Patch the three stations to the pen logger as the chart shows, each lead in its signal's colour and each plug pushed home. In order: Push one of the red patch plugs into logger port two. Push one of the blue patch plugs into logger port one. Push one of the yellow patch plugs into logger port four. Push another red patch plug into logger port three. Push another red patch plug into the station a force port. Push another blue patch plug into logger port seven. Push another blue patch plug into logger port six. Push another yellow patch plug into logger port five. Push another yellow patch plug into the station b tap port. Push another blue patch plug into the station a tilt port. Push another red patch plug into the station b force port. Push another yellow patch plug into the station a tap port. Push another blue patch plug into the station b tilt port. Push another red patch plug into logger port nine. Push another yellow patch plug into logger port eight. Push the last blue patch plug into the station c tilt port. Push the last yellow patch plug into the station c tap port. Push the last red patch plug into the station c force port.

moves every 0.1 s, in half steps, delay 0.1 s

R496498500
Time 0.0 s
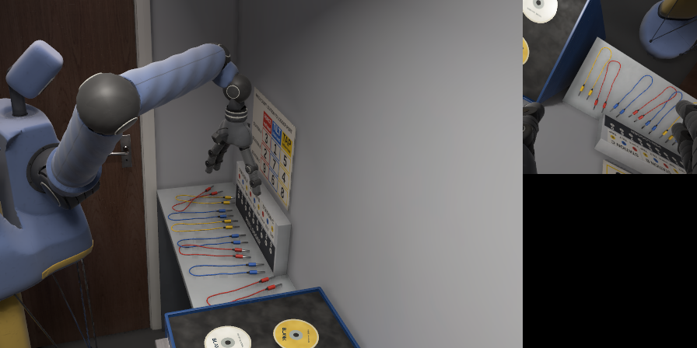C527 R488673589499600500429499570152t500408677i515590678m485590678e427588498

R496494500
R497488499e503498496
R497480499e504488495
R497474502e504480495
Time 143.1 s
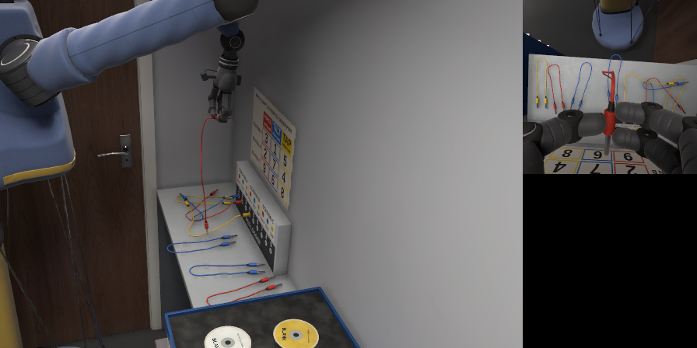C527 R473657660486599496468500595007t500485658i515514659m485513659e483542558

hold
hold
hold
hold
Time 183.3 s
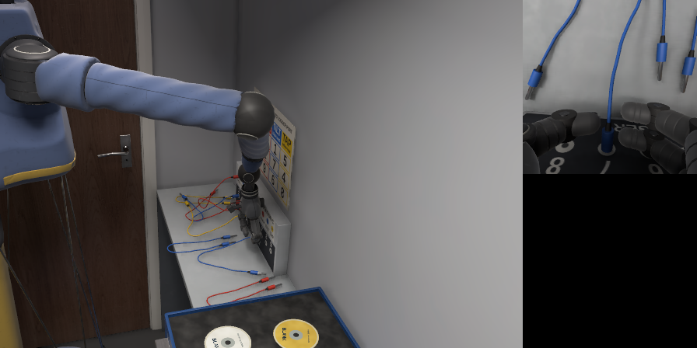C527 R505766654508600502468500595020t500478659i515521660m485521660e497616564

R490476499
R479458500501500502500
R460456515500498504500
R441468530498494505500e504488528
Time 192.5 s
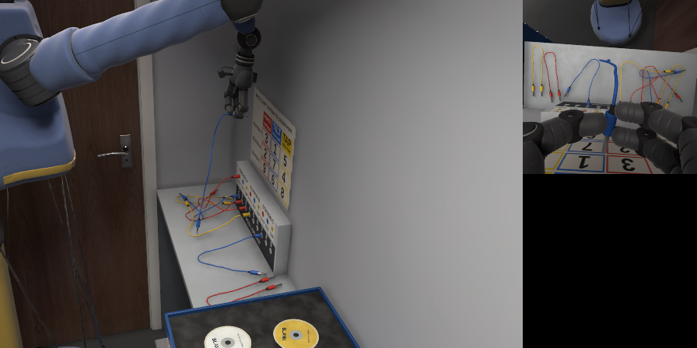C527 R485657671486599496468500595006t500485659i515514660m485513661e485544569

hold
hold
hold
hold
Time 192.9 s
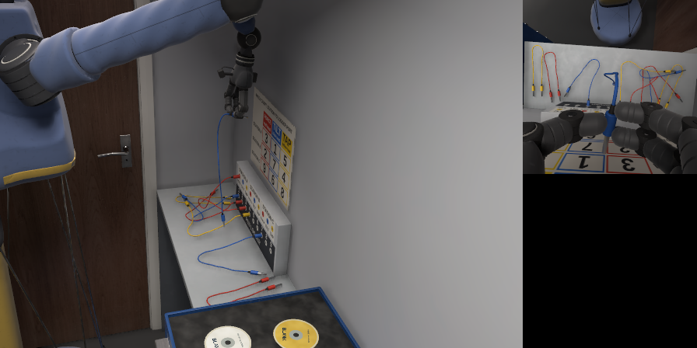C527 R485657671486599496468500595006t500485659i515514660m485513661e485544569

hold
hold
hold
hold
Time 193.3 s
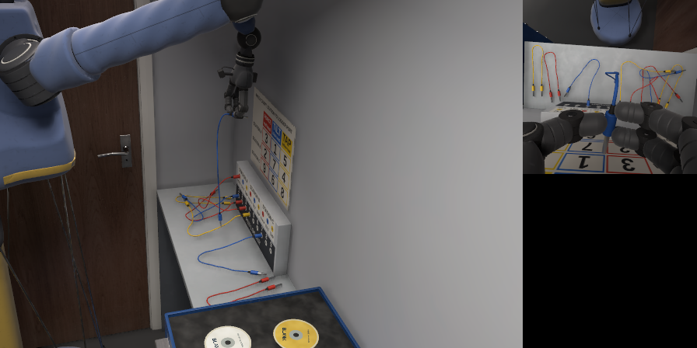C527 R485657671486599496468500595006t500485659i515514660m485513661e485544569

hold
hold
hold
hold
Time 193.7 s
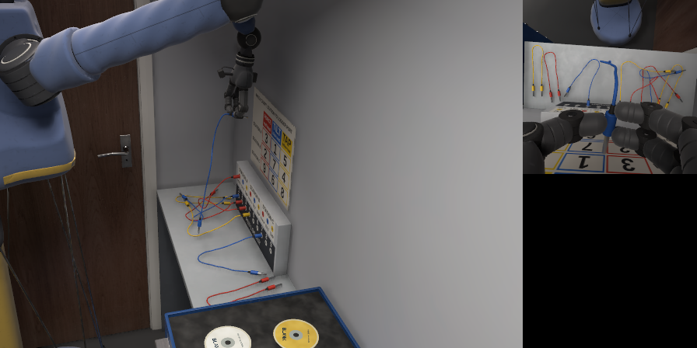C527 R485657671486599496468500595006t500485659i515514660m485513661e485544569

hold
hold
hold
hold
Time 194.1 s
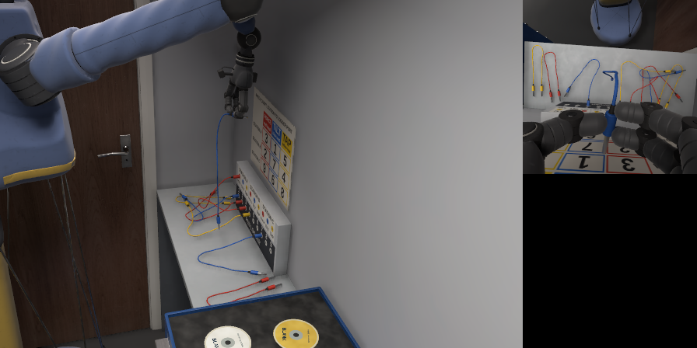C527 R485657671486599496468500595006t500485659i515514660m485513661e485544569

hold
hold
hold
hold
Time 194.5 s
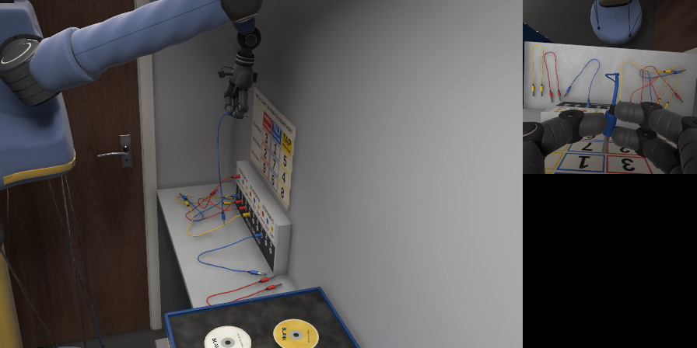C527 R485657671486599496468500595006t500485659i515514660m485513661e485544569

hold
hold
hold
hold
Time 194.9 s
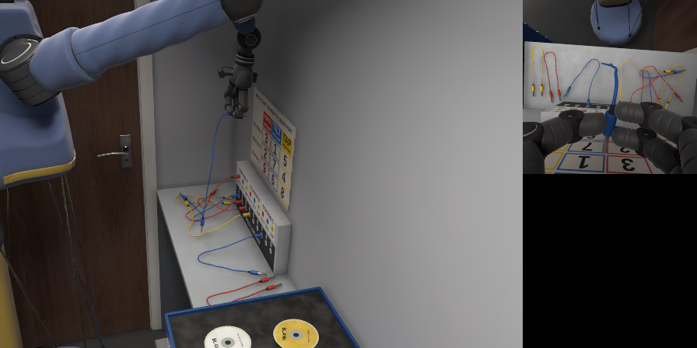C527 R485657671486599496468500595006t500485659i515514660m485513661e485544569

hold
hold
hold
hold
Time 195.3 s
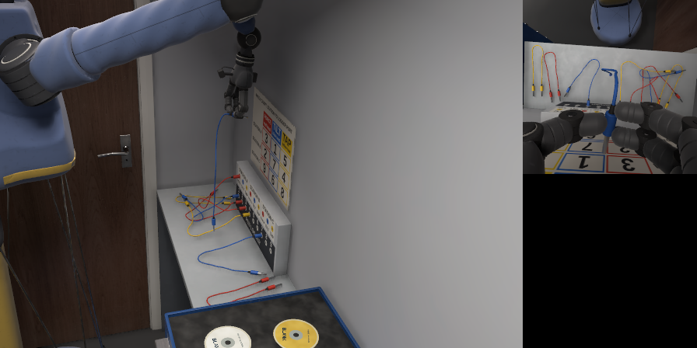C527 R485657671486599496468500595006t500485659i515514660m485513661e485544569

hold
hold
hold
hold
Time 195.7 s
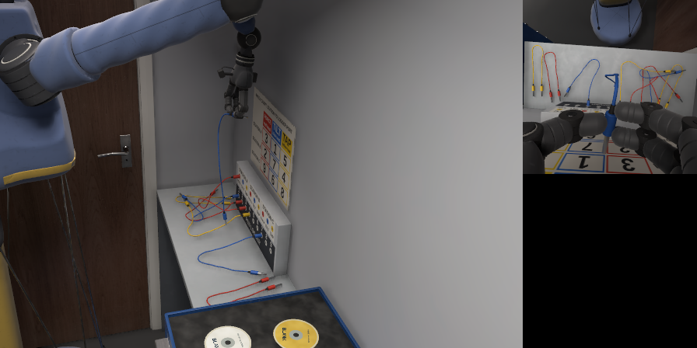C527 R485657671486599496468500595006t500485659i515514660m485513661e485544569

hold
hold
hold
hold
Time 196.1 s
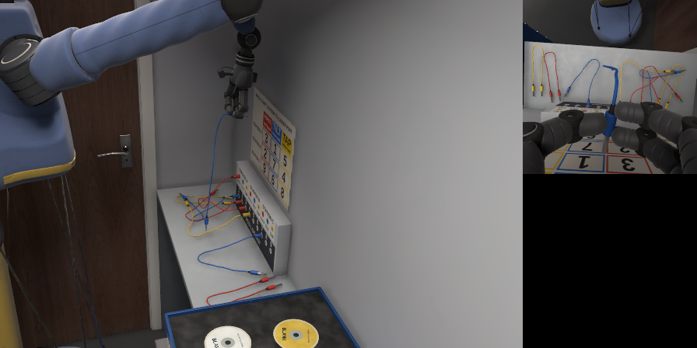C527 R485657671486599496468500595006t500485659i515514660m485513661e485544569

hold
hold
hold
hold
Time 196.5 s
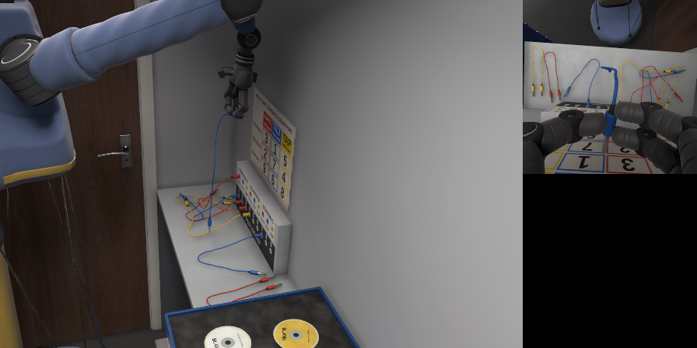C527 R485657671486599496468500595006t500485659i515514660m485513661e485544569

hold
hold
Rm500494496
hold
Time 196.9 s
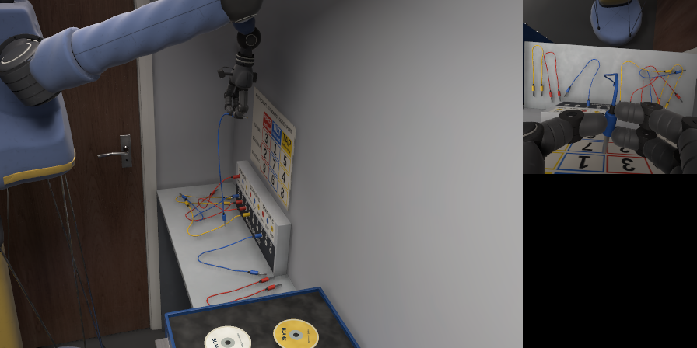C527 R485657671486599496468500595006t500485659i515514660m485513660e485544569

hold
hold
hold
hold
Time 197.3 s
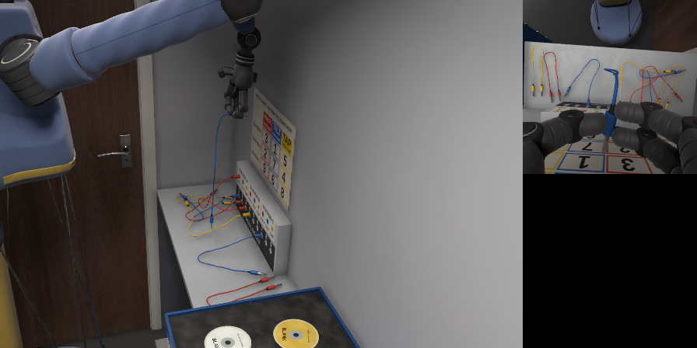C527 R485657671486599496468500595006t500485659i515514660m485513660e485544569

hold
hold
hold
hold
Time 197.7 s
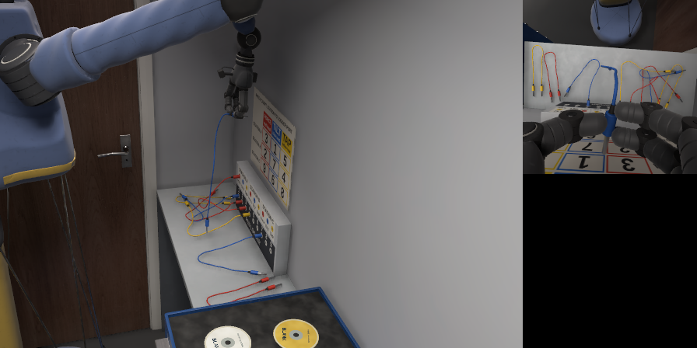C527 R485657671486599496468500595006t500485659i515514660m485513660e485544569

hold
hold
hold
hold
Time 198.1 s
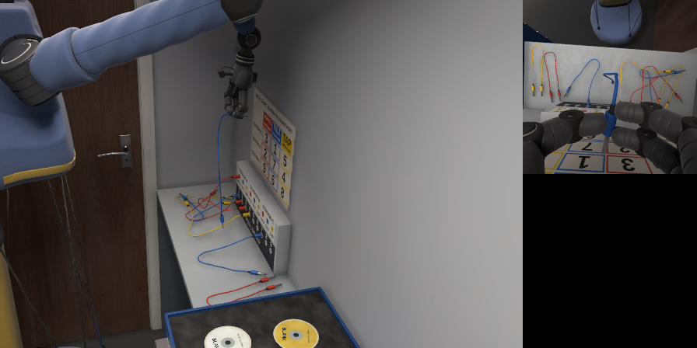C527 R485657671486599496468500595006t500485659i515514660m485513660e485544569

hold
hold
hold
hold
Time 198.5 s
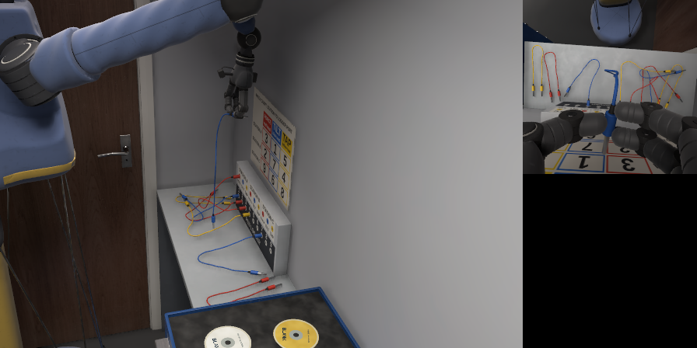C527 R485657671486599496468500595006t500485659i515514660m485513660e485544569

hold
hold
hold
hold
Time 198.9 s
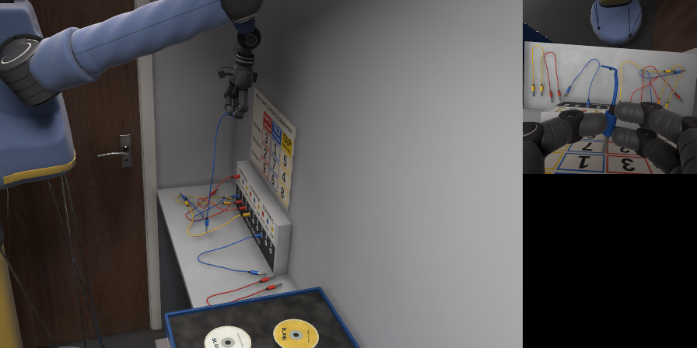C527 R485657671486599496468500595006t500485659i515514660m485513660e485544569

hold
hold
hold
hold
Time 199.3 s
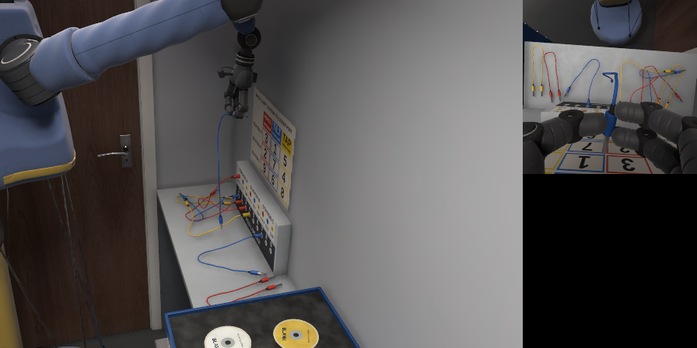C527 R485657671486599496468500595006t500485659i515514660m485513660e485544569

hold
hold
hold
hold
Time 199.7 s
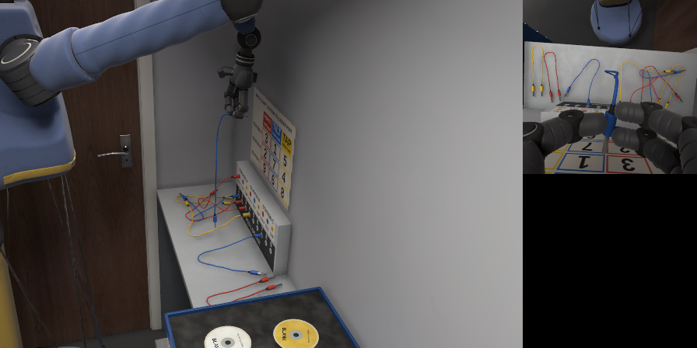C527 R485657671486599496468500595006t500485659i515514660m485513660e485544569

hold
hold
hold
hold
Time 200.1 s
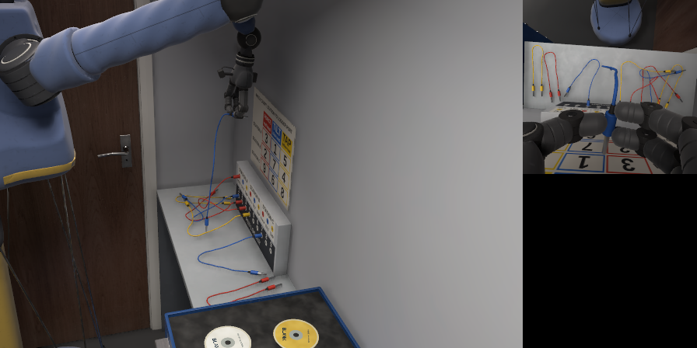C527 R485657671486599496468500595006t500485659i515514660m485513660e485544569

hold
hold
hold
hold
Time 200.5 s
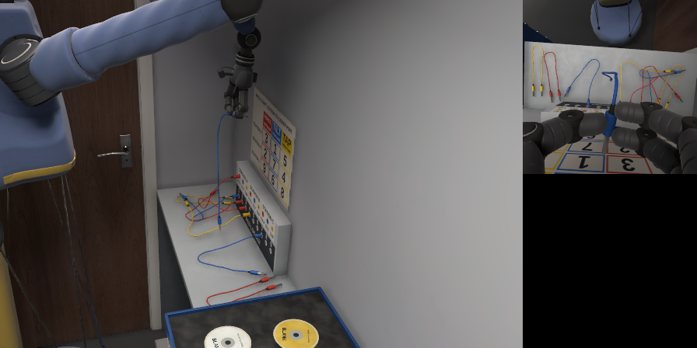C527 R485657671486599496468500595006t500485659i515514660m485513660e485544569

hold
hold
hold
hold
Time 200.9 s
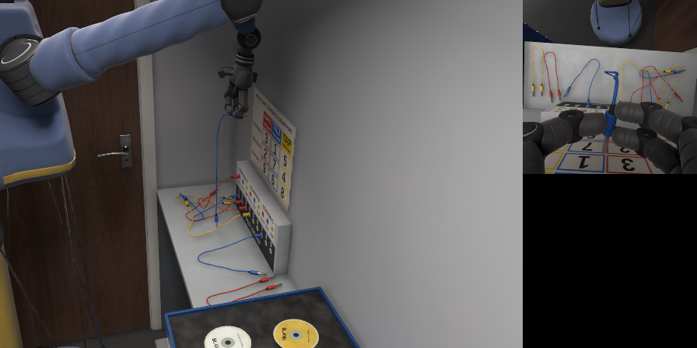C527 R485657671486599496468500595006t500485659i515514660m485513660e485544569

R497496481e491486484
R497496458e482472464
R495496450t500507496i500496499e486484455
R495496450t500506496i500497499m500494497e494500456
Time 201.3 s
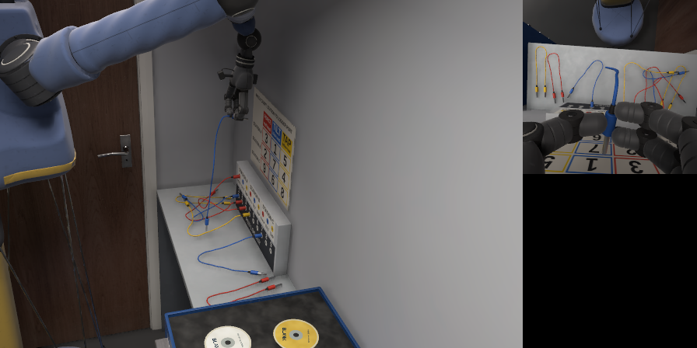C527 R485657664487599496468500595006t500485659i515514660m485513660e483540562

R498498451e495506455
R500498450e493508451
R497498433e489510435
R498498414e483510416
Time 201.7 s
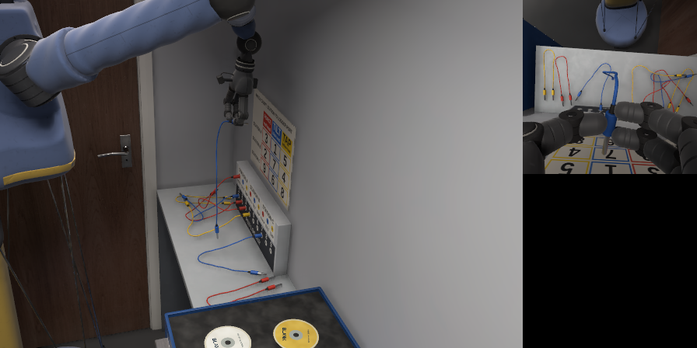C527 R486657648487599496468500595006t500485659i515514660m485513660e480541550

R498496401
R497496399i500496498
R497496403t500507496m500493497
R497500408t500508495i500495497e471520415
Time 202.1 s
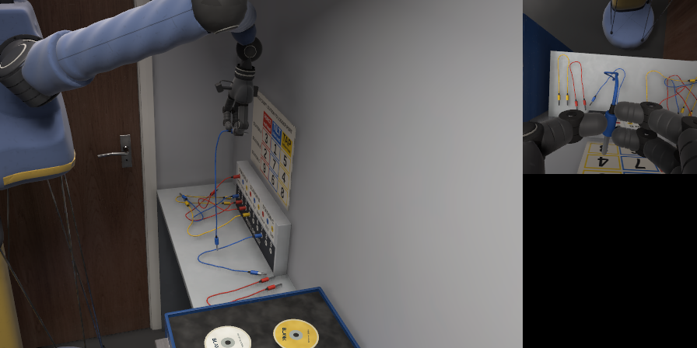C527 R486657628487599496468499595006t500485659i515514660m485513660e475545528

R499500428m500492496e476514436
R497502445
R498508455
R498516455i500496498m500493497
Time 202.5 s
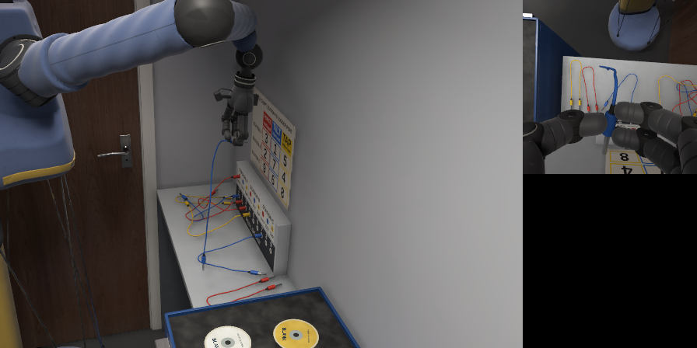C527 R487659614487599496468499595006t500485659i515514660m485513660e470549515

R498522451t500506496i500497498m500494497
R497528454
R494538473498500497500
R495548498
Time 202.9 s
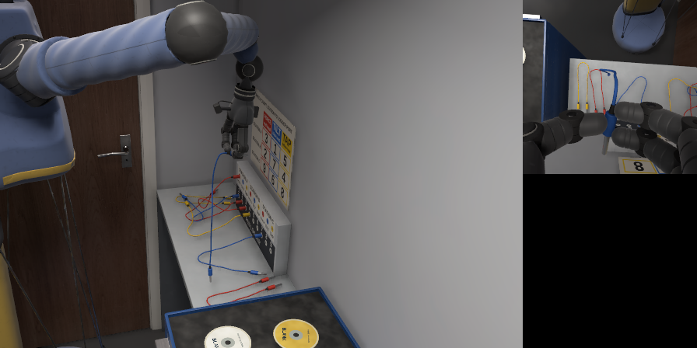C527 R487666605487599496468500595006t500485659i515514660m485513660e468555508

R497556524497498495500
R498562542497496495500t500507496i500496498m500493497
R498562558499496494500t500508495
R500562566499498494500i500495497m500492496
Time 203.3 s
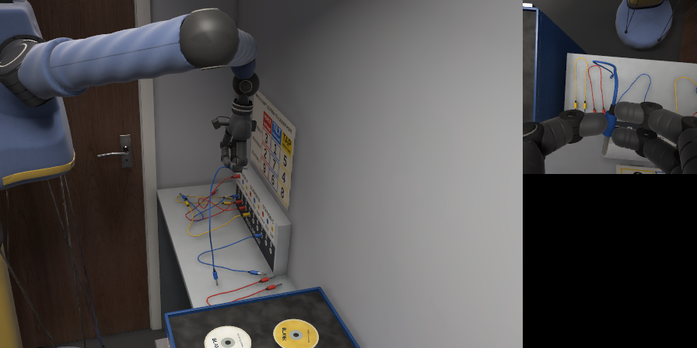C527 R487682615491599493466503594006t500486659i515514660m485513660e476558519

R501562568499498494500
R500562571501498493500e539520574
R499566572501496493500e537522580
R499570572500496491500e538528589
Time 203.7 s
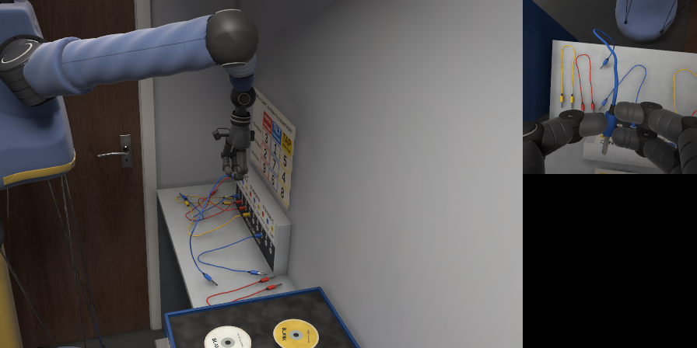C527 R488695629494599492464506593006t500486659i515514660m485513660e486562539

R498574574500494488500e536536590
R498576574500494488500e533542596
R498578574499494489500e530546600
R499580572500494488500e525548594
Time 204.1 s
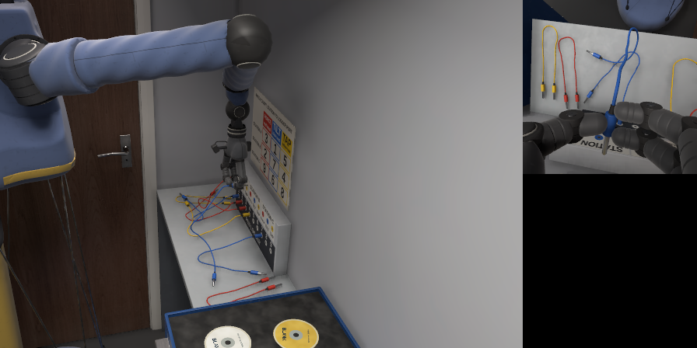C527 R488715647503599489461511591006t500486659i515514660m485513660e493570562

R501584564500496488500
R501588552500498491500
R503592539501498493500e513568561
R506594527502498495500e509568550
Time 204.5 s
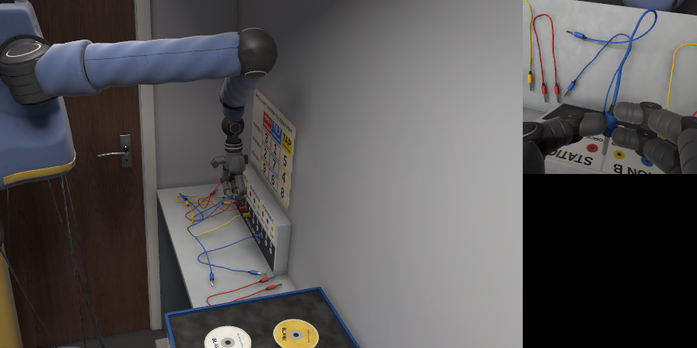C527 R489733657507599488460514590005t500486659i515513659m485513660e497583581

R507594521503498496500e506570540
R505594518503498496500e505578529
R508590518e505594513
R510582515501500497500e501606493
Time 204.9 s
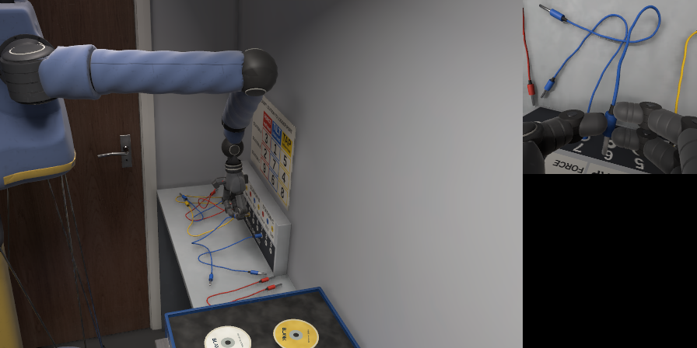C527 R491757662509599489459514590005t500486659i515513659m485513660e498600589

R514566508501500497500i500494497e499588489
R515544506e497566486
R509520504e498544483
R504504503e498528488
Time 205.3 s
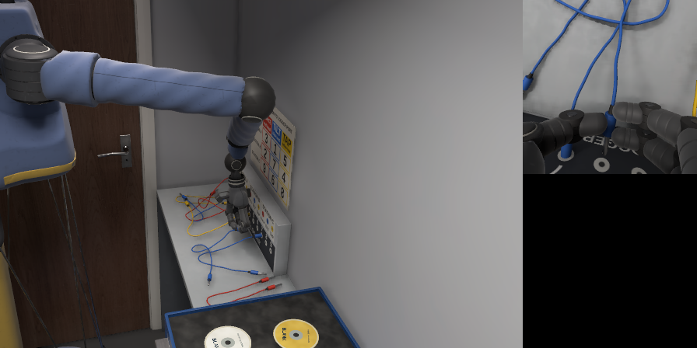C527 R494766663510599489459514590005t500486659i515512659m485513660e498615586

R501498502e499518489
Re499508498
hold
hold
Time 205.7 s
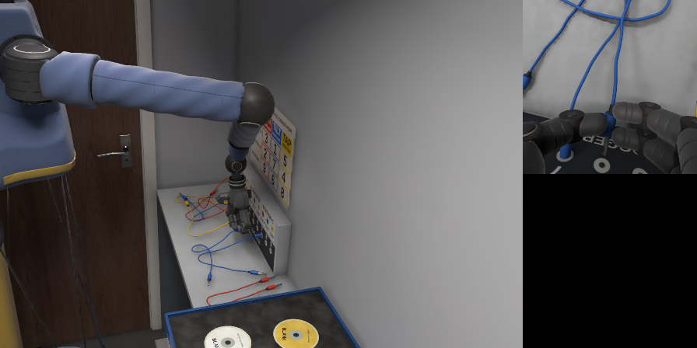C527 R494766663510599489459514590005t500486658i515512659m485513660e498616586

R507496505499502503500
R518496508497504504500
R518496508497502504500
R517498506
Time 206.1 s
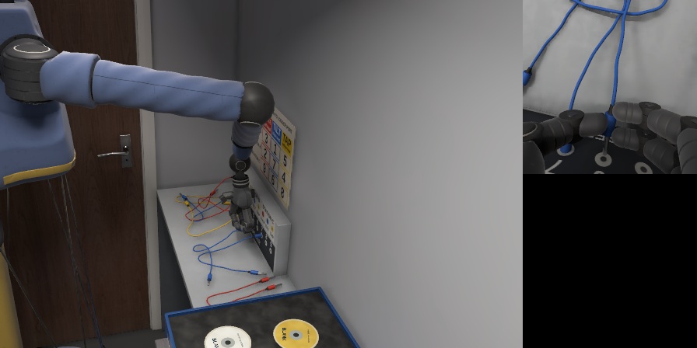C527 R498766664507599488460514591005t500486658i515512659m485513660e498616587

R515496506
R515496506
R516496507501500497500
R513496507502500495500
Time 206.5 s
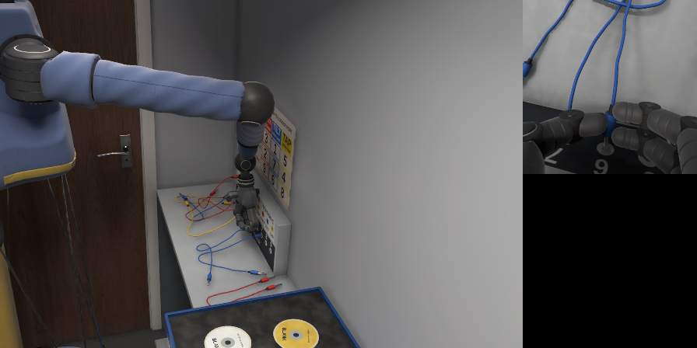C527 R501766666507599488460514591005t500486659i515512659m485513660e497616588

R507496505
R504496503
hold
hold
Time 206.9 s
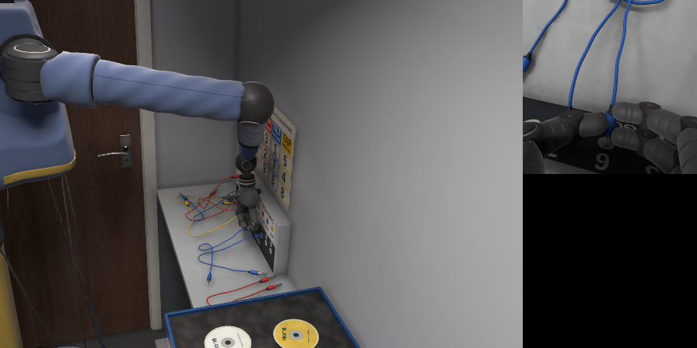C527 R503766666509599488460514591005t500486659i515512659m485513660e497617588

Rt500509495i500495498
Rt500505497i500498499m500495497
Rt500499499i500503500m500501499
Rt500494500i500507501m500506500
Rt500493500i500507501m500506499
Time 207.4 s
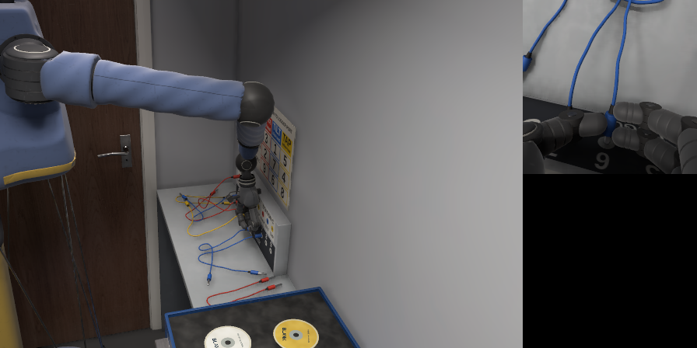C527 R503766666509599488460514591011t500482658i515516659m485516660e497616588

Ri500507501m500506500
Rt500498500i500503501m500502500
hold
R496498500502502499500i500499500
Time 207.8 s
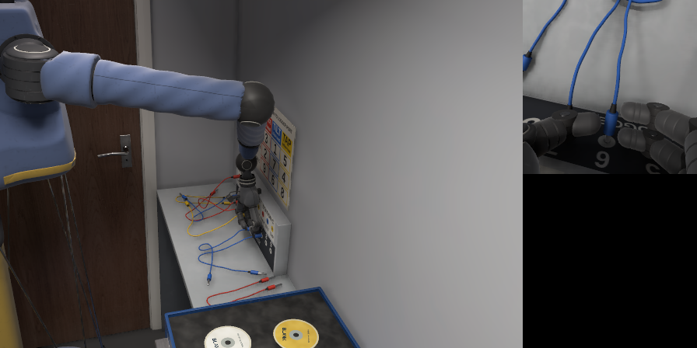C527 R503766666509599489460514591019t500479658i515520660m485520660e497616588

R485498497501506497500
R476500493503510496500
R474502494503512496500
R477502495500510496500
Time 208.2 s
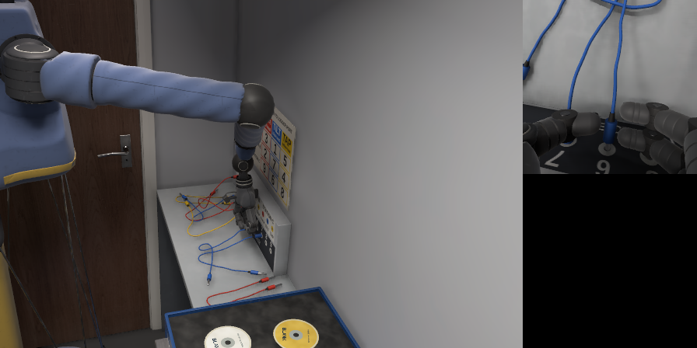C527 R499766665511599489467513593018t500479659i515520660m485520660e497618586

R486500499501506497500
hold
hold
Rt500504500i500496500m500496500
Rt500505500i500495500m500495500
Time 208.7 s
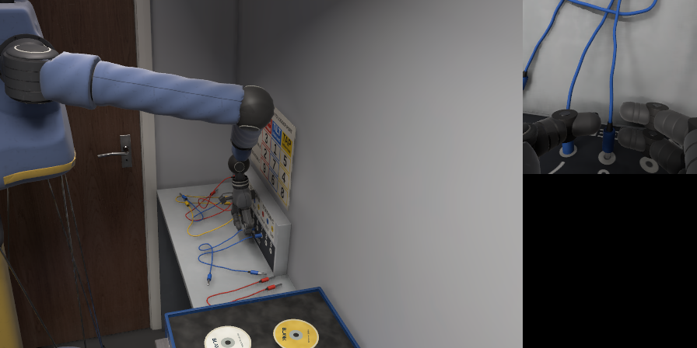C527 R498767665511599490469513594017t500480659i515519660m485519660e497618585

Ri500495500m500495500
Rt500504500i500495500m500495500
Rt500503500i500495500m500495500
Rt500503500i500495500m500501500
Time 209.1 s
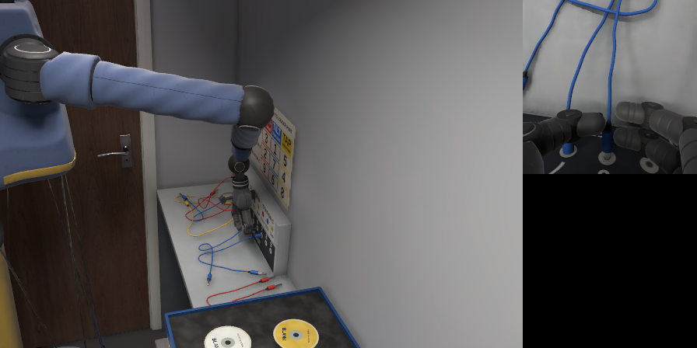C527 R498767665511599490469513594006t500485659i515513660m485514661e497618585

R497498499t500504500i500495500m500501500
Rt500500499i500500499m500498499
Rt500502498i500498498m500494498
hold
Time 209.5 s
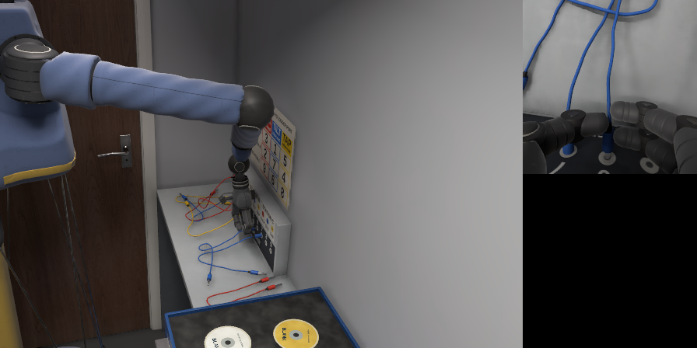C527 R498767665511599490469513594003t500486658i515510660m485514660e497618585

hold
hold
Ri500499500
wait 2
R503496501
R508496502
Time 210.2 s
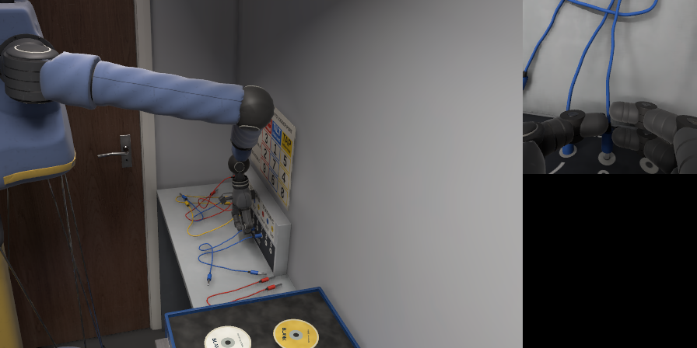C527 R498767665511599490469513594002t500487658i515509659m485513660e497618585

R512496505
R515496506e500500512
R517496506e500496509
R521496509
